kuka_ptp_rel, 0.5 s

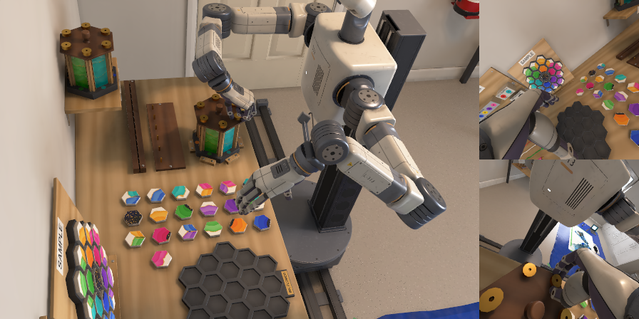R joints 89 6 -80 85 126 -99 -85, 386 68 163, 0 -1 -100, -99 17 0, 21, tips 15 27 124, 24 63 125, 6 63 125, -10 40 66, -21 39 59. L joints 88 93 -52 105 92 -89 13, 430 500 307, 0 0 -100, -100 0 0, 96, tips 15 12 123, 21 -106 124, 4 -106 125, -13 -107 122, -28 -104 102. Torso joints 625. Base. Camera 723 1140 1197, -22 -64 -74, -97 21 11

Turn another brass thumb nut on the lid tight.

R: PTP_REL {A1 5.54, A2 16.05, A3 -5.68, A4 22.47, A5 -14.99, A6 35.00, A7 55.89}
R: GRIP(3.2)
R: SET_thumb({thumb_x 1.8, thumb_y 4.8, thumb_z -0.5})
R: SET_index({index_x -0.3, index_y -2.8, index_z -0.5})
R: SET_middle({middle_x 0.0, middle_y -2.7, middle_z -0.4})
R: SET_ring({ring_x 0.1, ring_y -0.1, ring_z -3.9})
R: SET_little({little_x 0.9, little_y 0.6, little_z -3.7})
L: PTP_REL {A1 0.11, A2 -0.10, A3 0.13, A4 -0.21, A5 0.02, A6 -0.24, A7 -0.10}
SET_torso({t1 -1.5})
